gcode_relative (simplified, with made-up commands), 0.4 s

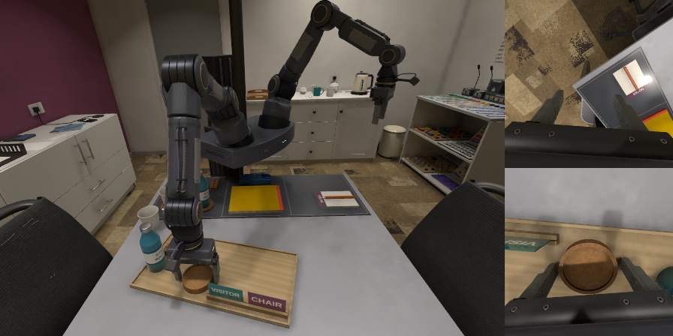R 326 -585 26, 0 0 -100, -82 -57 0, 97. L 519 202 311, 0 0 -100, 0 -100 0, 76. Base. Camera 736 -811 581, -58 67 -46, 76 64 -3

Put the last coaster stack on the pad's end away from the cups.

T1 G91 G1 X0.1 Y0.2 Z-3.5 A-0.2 B-0.1 C0.0 S97.3
